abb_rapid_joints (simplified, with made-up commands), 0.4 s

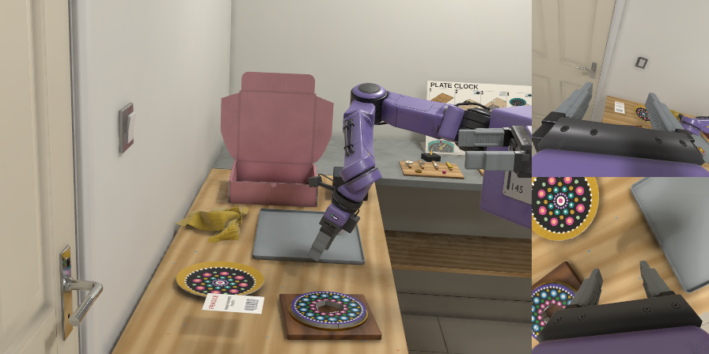R joints 110 66 56 124 35 97 83, 463 -323 80, 24 -32 -92, -79 -61 0, 67. L joints 142 78 57 130 60 20 46, 528 160 440, 78 -62 -7, -61 -78 12, 94. Torso joints 726. Camera 1474 1046 742, -51 -81 -28, -85 52 4
T_ROB_R: MoveAbsJ [109.5,66.4,56.4,123.5,35.5,97.4,83.2], v10, fine, tool0;
T_ROB_R: g_MoveTo 67.2;
T_ROB_L: MoveAbsJ [142.2,78.3,57.5,130.1,59.9,19.6,46.1], v10, fine, tool0;
T_ROB_L: g_MoveTo 94.0;
Set_torso [725.6];

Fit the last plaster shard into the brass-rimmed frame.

T_ROB_R: MoveAbsJ [116.2,95.8,53.8,127.8,36.8,97.2,51.4], v300, fine, tool0;
T_ROB_L: MoveAbsJ [142.2,78.3,57.5,130.1,59.8,19.8,46.1], v10, fine, tool0;
